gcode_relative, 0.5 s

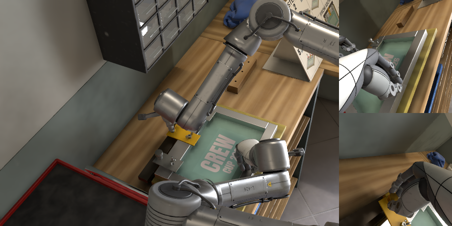R 727 -129 900, 0 0 -100, 46 -89 0, 15, tips 16 35 134, 26 65 135, 7 67 135, -11 44 63. L 435 -84 878, 1 0 -100, -74 67 -1, 0, tips 18 -44 133, 24 -57 134, 6 -59 134, -11 -61 131. Base. Camera 222 631 1926, 38 -57 -73, -88 -45 -11

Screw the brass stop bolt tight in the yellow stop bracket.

T1 G91 G1 X-0.4 Y-0.3 Z0.0 A0.0 B0.3 C-17.2 S0.5
T1 M100 (thumb) -0.6 -5.2 2.5
T1 M100 (index) 0.8 2.9 1.5
T1 M100 (middle) -0.1 2.3 1.2
T1 M100 (ring) 0.0 1.6 -1.8
T2 G91 G1 X0.2 Y0.3 Z-0.1 A0.0 B0.0 C0.0 S2.3
